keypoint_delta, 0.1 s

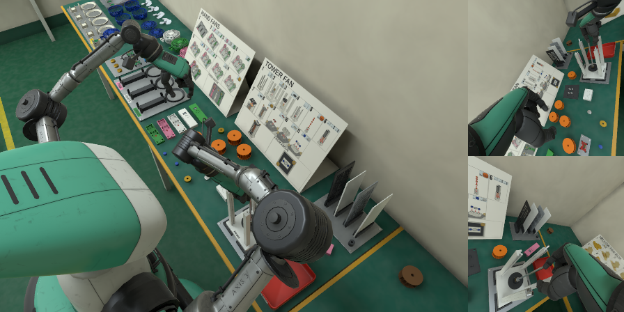R -6 737 450, 5 100 0, 98 -5 -21, 13, tips 15 27 125, 15 68 126, 6 43 74, -10 40 66, -21 39 59. L -186 650 752, 0 100 0, -99 0 13, 21, tips 15 -22 124, 15 -73 125, 6 -43 74, -9 -40 65, -21 -39 59. Base. Camera 985, -3 79 61, 100 4 0

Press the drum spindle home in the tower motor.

R501495502492501498501501497t500500500i500501499m500500500r500500499l500500500 L501500501504501498495501500i500500500m499500500r500500500l500500499 B500500500
